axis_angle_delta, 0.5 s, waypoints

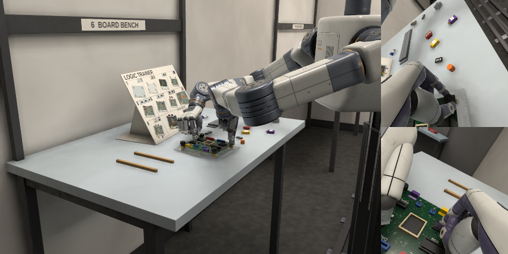R 524 -166 34, -7 37 -93, 54 80 28, 0, tips 21 44 80, 17 47 124, 6 43 75, -10 40 66, -22 39 60. L 388 -151 37, -1 -1 -100, 37 93 -1, 5, tips 19 -32 124, 15 -59 126, 6 -45 63, -10 -43 56, -22 -42 51. Base. Camera 573 1091 433, -3 -96 -27, -100 3 0

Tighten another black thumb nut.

right position: -0.1 -0.3 -1.5; rotation: -0.81 0.56 0.18 1.0; thumb: 0.1 0.0 0.1; index: -0.1 0.3 0.1; middle: 0.0 0.0 0.0; ring: 0.0 0.0 0.1; little: 0.0 0.0 0.0
left position: 0.3 0.0 -0.1; rotation: -0.04 0.09 -0.99 4.1; gripper: 0.0; thumb: -0.9 -3.0 -1.4; index: 0.7 3.7 -2.0; middle: 0.0 0.0 0.0; ring: 0.0 0.0 0.0; little: 0.0 0.0 0.0
base: 0.0 0.0 0.0
